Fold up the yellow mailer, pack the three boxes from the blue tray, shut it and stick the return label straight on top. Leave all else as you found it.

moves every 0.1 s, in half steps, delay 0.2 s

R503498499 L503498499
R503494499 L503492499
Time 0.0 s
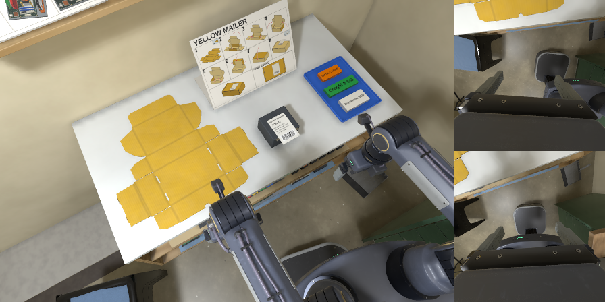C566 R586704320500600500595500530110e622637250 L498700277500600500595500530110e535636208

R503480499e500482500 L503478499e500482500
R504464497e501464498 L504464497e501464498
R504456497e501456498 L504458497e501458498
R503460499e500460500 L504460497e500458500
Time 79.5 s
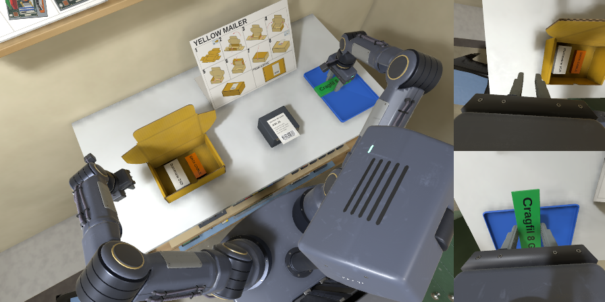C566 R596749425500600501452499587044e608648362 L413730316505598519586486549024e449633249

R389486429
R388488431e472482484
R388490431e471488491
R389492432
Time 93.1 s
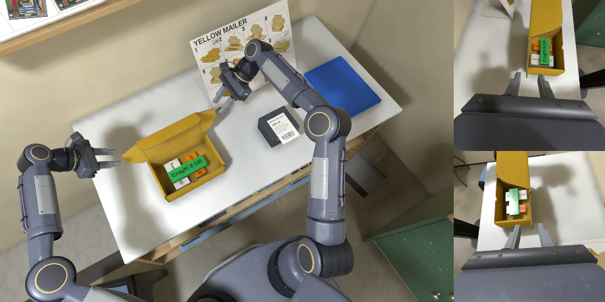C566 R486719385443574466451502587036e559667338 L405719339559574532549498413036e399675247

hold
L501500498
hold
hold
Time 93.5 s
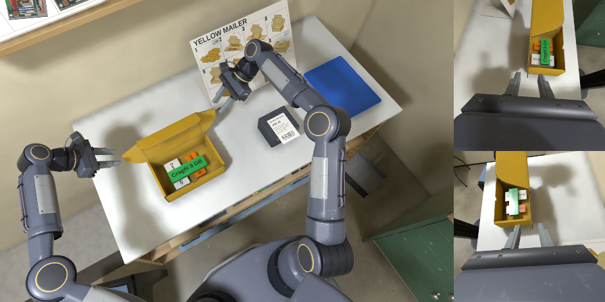C566 R486719385443574466451502587036e559667338 L404719340559574532549498413036e399675247

R486516492498498499500 L516516509498500499500
R470534488497498498500 L529532518497500498500
R464544487497498498500 L534540521497498498500
R468536487497500498500 L531536517497498498500
R481520489498500499500 L520522509
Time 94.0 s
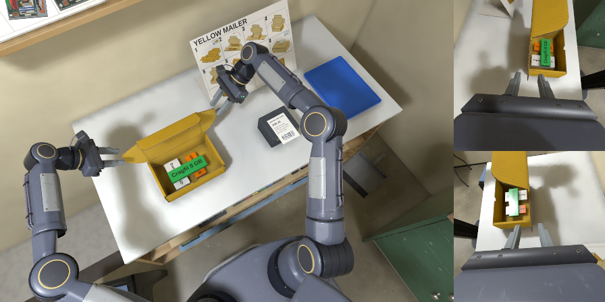C566 R482723384444574464450504587036e557669339 L407723342560574531549496413036e399677250

L508506502
hold
hold
hold
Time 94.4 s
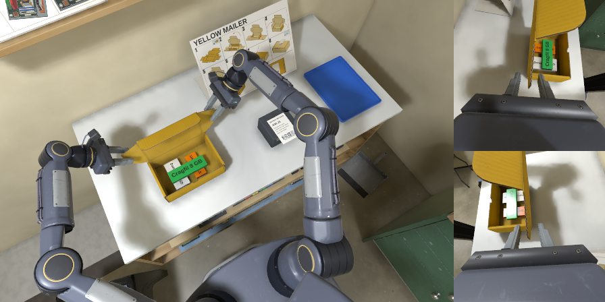C566 R477728383444574463450506586036e554671340 L411728345560574530550494414036e399679252

hold
R502498497 L502498497
R502496497 L501496494
hold
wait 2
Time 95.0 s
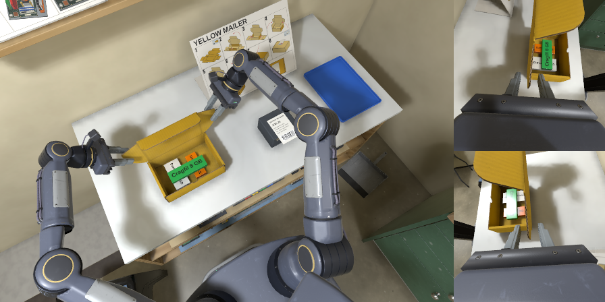C566 R478728383444574463450506586036e554671340 L411728344560574530550495414036e399679251

R502498497500500500464 L503498499500500500464
hold
hold
hold
hold
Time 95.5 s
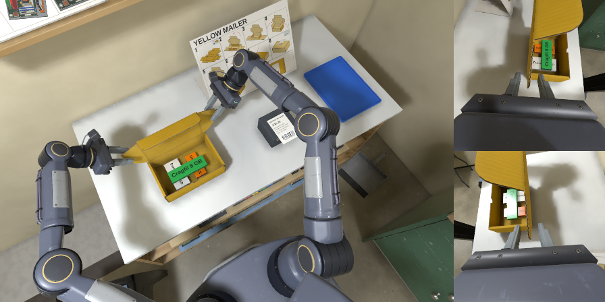C566 R478728382444574463450506586032e554671340 L412728344560574530550494414036e399679251

hold
hold
hold
R502500497502502501500 L503498495501498503500
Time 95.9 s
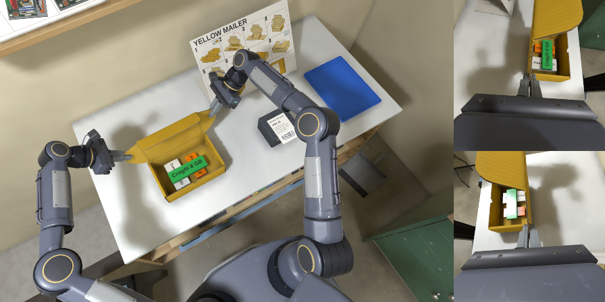C566 R478728382444574463450506586002e554671340 L412728344560574530550494414003e399679251

R505500487506516506500 L509500489507484504500
R510500478511530509500 L513500480512470507500
R512502470515540510500 L519502474516460509500
R511504467514548512500 L522504473517454507500e498446409
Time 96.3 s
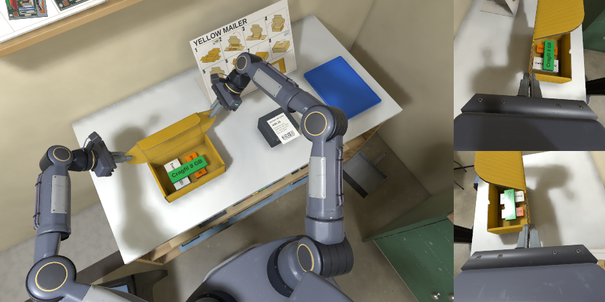C566 R478728381440574470457501590002e558667338 L412728343556574537557499418002e398676247

R511504465513552514500 L524504472518448505500
R508506465511554513500 L527506476517446503500
R505506466508554514500 L528508479515444502500
R501506469504554514500 L529508484513446498500
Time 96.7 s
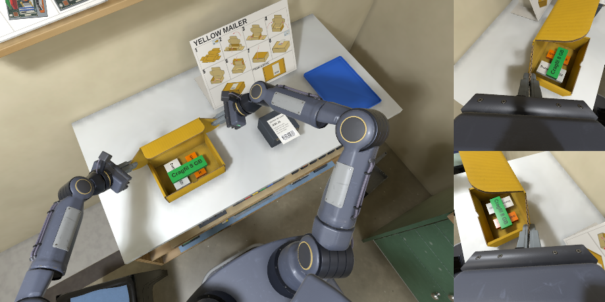C566 R481728374428569503493488599002e573653327 L417729337533569564583512445002e398663227

R497506473500552512500 L528506490510450494500
R493504476499550511500 L526504494508452493500
R492504477497548510500 L525504496507452492500e592440560
R488502480496550511500 L523504499505450491500e583460560
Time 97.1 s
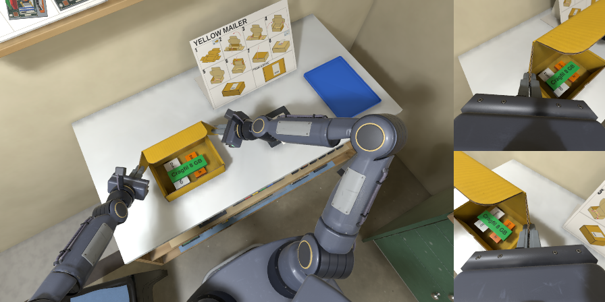C566 R481730368430561536536487592002e578646319 L422730334504561579598513485002e412645227

R486502481494554510500 L524502502506446490500
R482500483493554512500 L522500505505446487500
R484502484493552512500 L522502505506446490500
R493514480509540517500 L519514495519458499500
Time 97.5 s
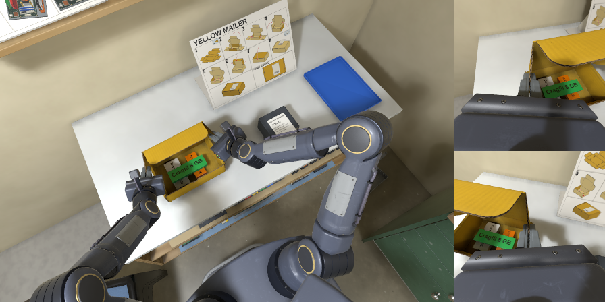C566 R479731364445558560571494570002e569642318 L427731334475558578596506526002e432635240

R505526475529524525500 L519526483536476513500
R510536474542510528500e447600583 L515536477545490523500
R512538475546504528500 L515538477548496524500
R511526481532502520500 L514526483534500517500
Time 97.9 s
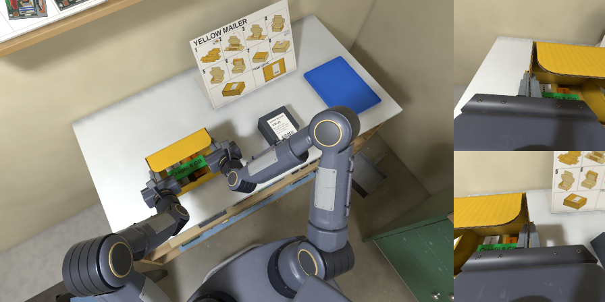C566 R479734360454540579587499550002e556649326 L431734332454540579586501550002e440638254

R505510491513500510500 L507510492514500508500
R500500496 L504500497
hold
hold
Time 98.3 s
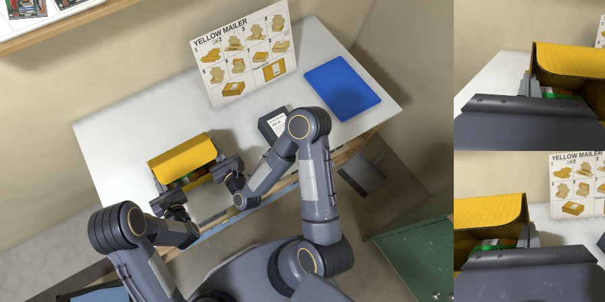C566 R480739357451519585587500550002e547666337 L433739329450519585586500551002e440653272

hold
hold
R499500497 L502498501
hold
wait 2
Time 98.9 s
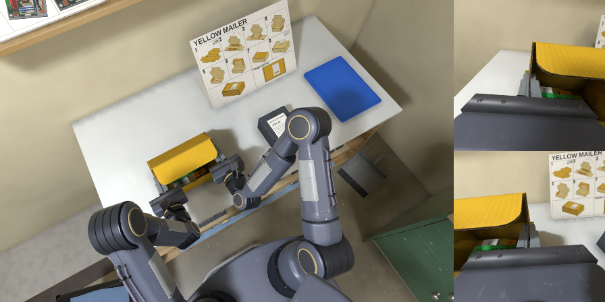C566 R480739357451519585587500549002e547667337 L433739329450519584586500551002e440653273

R499498497 L501498498500500500516
hold
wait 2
L501500498
hold
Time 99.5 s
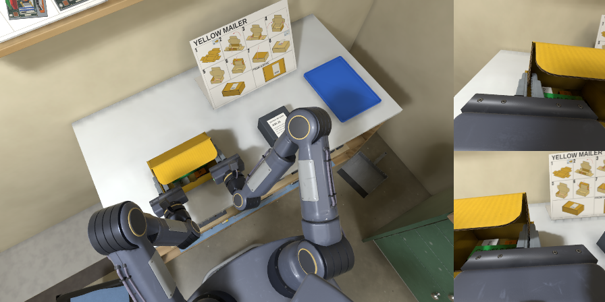C566 R480739357451519585587500549002e547667337 L433739329450520584586500551015e440653272

L507496488
L522490464502502501500
L520484452496506495500
L493478459484516484500
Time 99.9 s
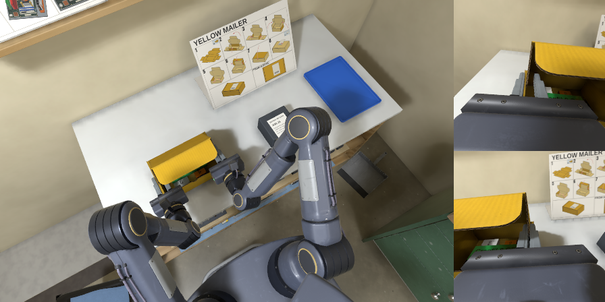C566 R480739357451519585587500550002e547667337 L433739329450520584586500551018e441652273

L469474469472526476500
L464472473468530471500
R499502497503500502500 L476468486467528468500
R501504498507500504500 L483464502467524468500
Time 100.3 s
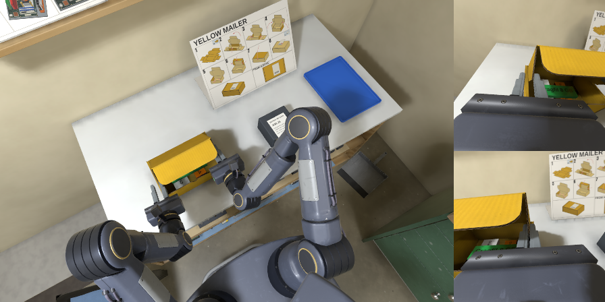C566 R480739357451519585587500550002e547667337 L433735321463533587591495541018e435640256

R503504499507500504500 L487464511467518468500
R503506499507502504500 L494466519461512467500
R503506499509502505500 L502466529455510466500
R503506499508500507500 L514468540449504469500
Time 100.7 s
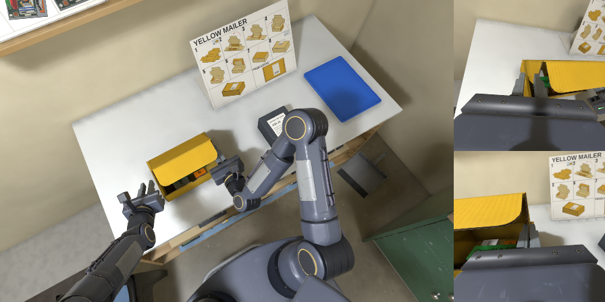C566 R480740356451516586587500550002e545669338 L429727320489559580594480527018e433630227

R503506499508500507500 L524470548441498474500
R504506497507500504500 L550488562439494487500
R504502497503500502500 L569514573441490499500e543536645
L575526571447492509500
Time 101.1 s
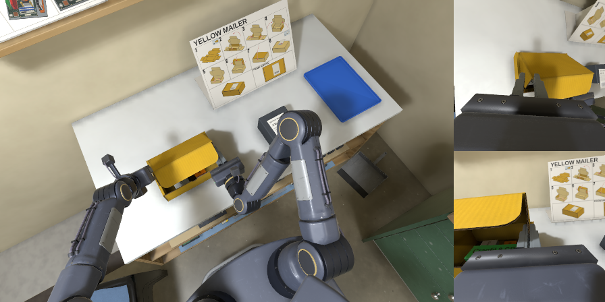C566 R480741356451509587587500549002e543674340 L430720329508585552589471535018e434630232

L567524565451494514500
R501498498 L559522551458496513500
L541524516477498508500
L521524487
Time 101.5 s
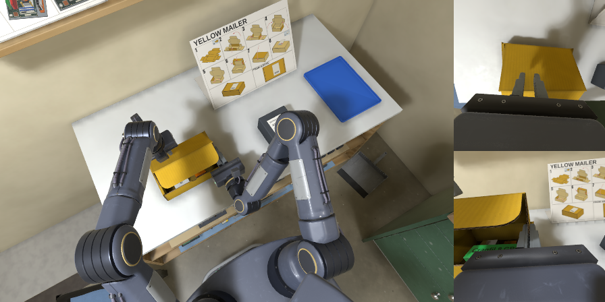C566 R481742356451507587587500549002e542676340 L445724345502599513587492548018e446641263

L507512483
L502504492
L500500496500500500500
hold
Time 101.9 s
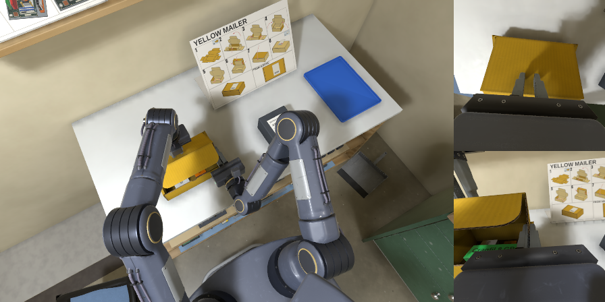C566 R481742356451507587587500549002e542675340 L451729346498600503587500550018e451645270

R501498498500500500516
hold
hold
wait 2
L501500498
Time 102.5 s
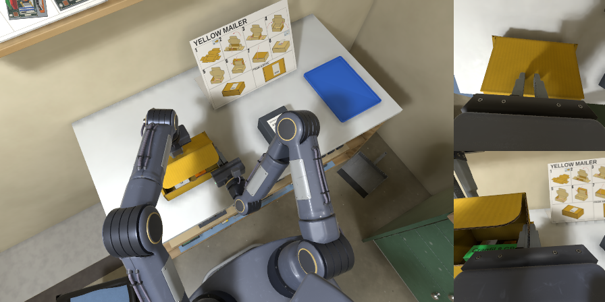C566 R481742356450507586587500550002e542675340 L451729346498600503587500550018e451645270

R505498491
R523496458
R536494431
R531494440
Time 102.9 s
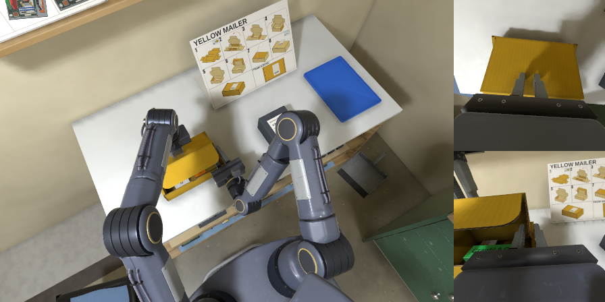C566 R481742356451507587587500550018e542675340 L451729346498600503587500550018e451645270

R521494459
R515494469
R514496471
R511500467498500499500e452490483
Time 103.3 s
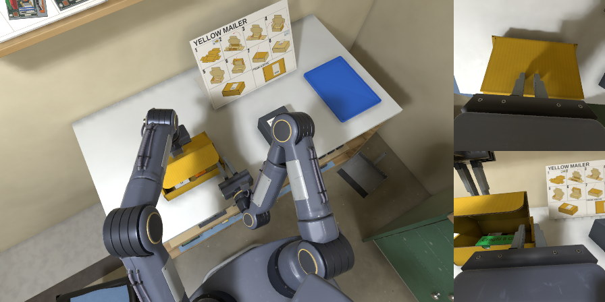C566 R488741344450508586587500550018e539678340 L451729346498600503587500550018e451645270

R510494466495500497500e404436442
R494468465481502489500e449378423
R481444460466502479500e544342421
R468444459461500476500e586344415
